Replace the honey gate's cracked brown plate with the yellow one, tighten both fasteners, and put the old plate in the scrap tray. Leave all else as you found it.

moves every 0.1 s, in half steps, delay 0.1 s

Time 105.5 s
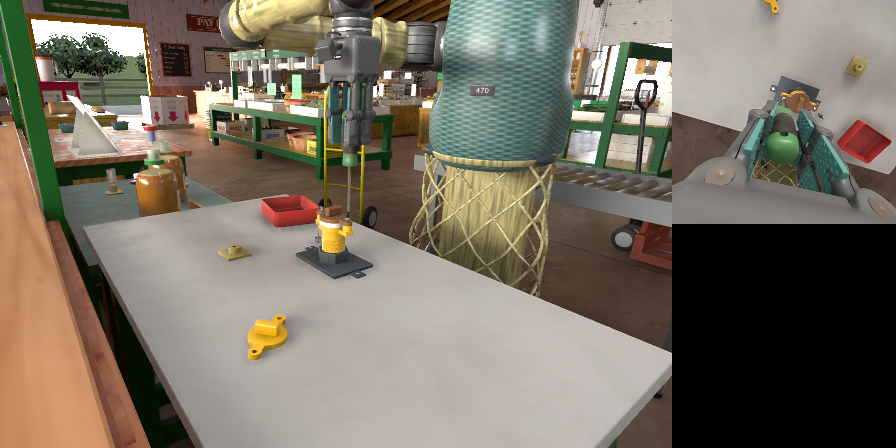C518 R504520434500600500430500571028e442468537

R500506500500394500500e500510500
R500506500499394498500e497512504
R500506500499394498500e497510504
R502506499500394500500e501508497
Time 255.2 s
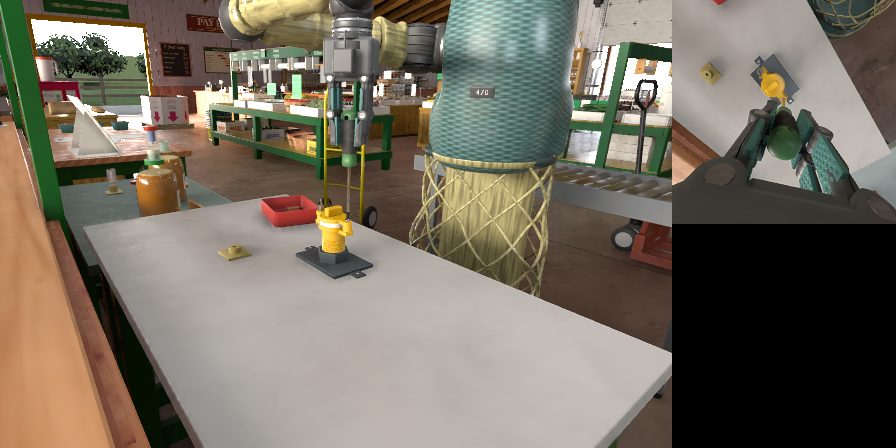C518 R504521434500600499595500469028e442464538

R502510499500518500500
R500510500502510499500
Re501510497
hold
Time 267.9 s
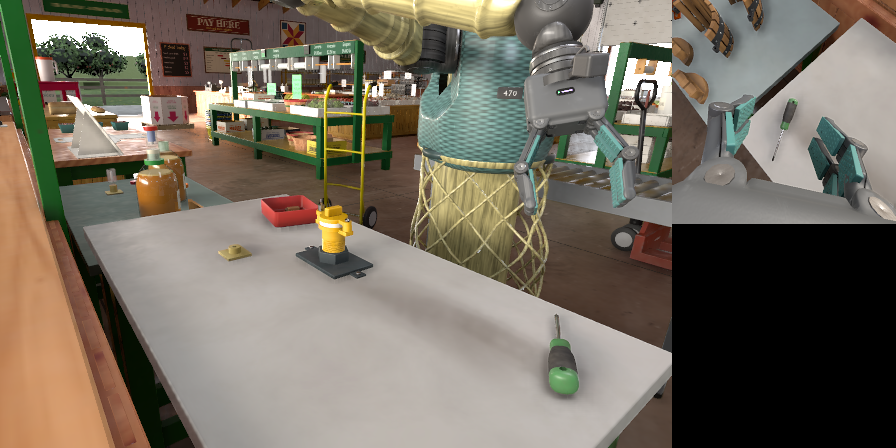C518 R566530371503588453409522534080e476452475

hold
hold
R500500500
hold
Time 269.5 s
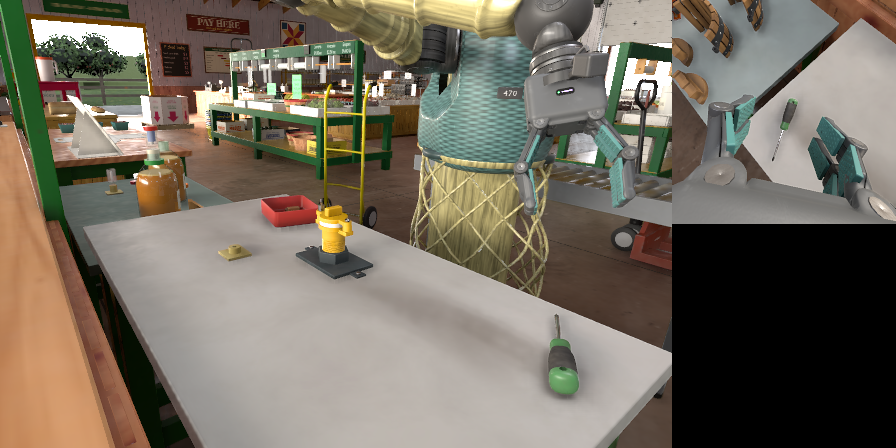C518 R567531371503588453409522534080e476453475

done
